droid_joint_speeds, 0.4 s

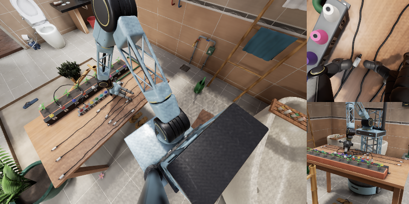R joints 4 43 22 119 -59 34 -151, 623 81 8, 8 -23 -97, -80 -60 8, 28, tips 0 -26 156, 30 125 157, 0 25 160, -30 124 157. Torso joints 496. Base. Camera -8 163 830, 39 -30 -87, -61 -79 0

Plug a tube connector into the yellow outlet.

[0.00, 0.00, 0.00, 0.00, 0.00, 0.00, 0.00, 0.86, 0.000, -0.009, 0.001, 0.000, 0.000, 0.000, 0.000, -0.012, 0.000, 0.000, 0.000, 0.000, 0.000, 0.000, 0.000, 0.000]
